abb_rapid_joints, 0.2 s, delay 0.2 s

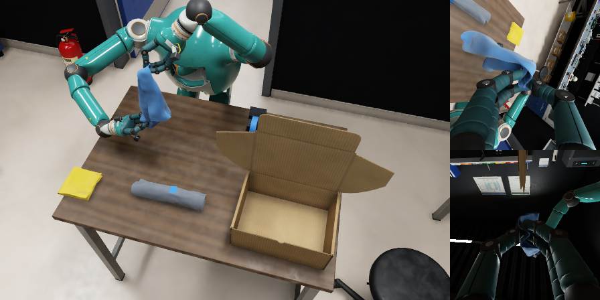R joints 94 60 -71 91 46 50 -48, 578 -5 214, 9 86 51, -99 11 0, 0, tips 0 -6 146, 12 4 147, -12 5 148. L joints 148 56 -57 65 -64 90 -6, 544 31 451, 29 -64 -71, 30 -65 70, 0, tips 0 7 142, 12 -8 145, -12 -6 144. Torso joints 351. Base. Camera 1321 470 1184, -58 -15 -80, -25 97 1
T_ROB_R: MoveAbsJ [93.7,60.2,-70.8,91.0,45.7,50.4,-48.1], vmax, fine, tool0;
T_ROB_R: g_MoveTo 0.0;
T_ROB_R: Set_thumb [0.0,-6.4,146.1];
T_ROB_R: Set_index [11.5,3.8,146.6];
T_ROB_R: Set_middle [-11.5,4.8,148.4];
T_ROB_L: MoveAbsJ [148.2,55.8,-56.5,65.4,-64.4,90.5,-6.1], vmax, fine, tool0;
T_ROB_L: g_MoveTo 0.0;
T_ROB_L: Set_thumb [0.0,6.7,142.3];
T_ROB_L: Set_index [11.5,-7.8,145.0];
T_ROB_L: Set_middle [-11.5,-5.8,143.9];
Set_torso [351.1];
Set_base [0.0,0.0,0.0];

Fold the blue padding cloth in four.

T_ROB_R: MoveAbsJ [95.5,63.6,-72.1,92.9,44.4,48.6,-45.2], vmax, fine, tool0;
T_ROB_R: Set_thumb [0.0,21.7,128.4];
T_ROB_R: Set_index [11.5,-16.7,135.0];
T_ROB_R: Set_middle [-11.5,-20.7,133.7];
T_ROB_L: MoveAbsJ [147.3,57.0,-56.3,67.4,-64.2,89.8,-4.9], vmax, fine, tool0;
T_ROB_L: g_MoveTo 0.2;
T_ROB_L: Set_thumb [0.0,-10.5,132.4];
T_ROB_L: Set_index [11.5,7.9,137.7];
T_ROB_L: Set_middle [-11.5,7.4,138.0];
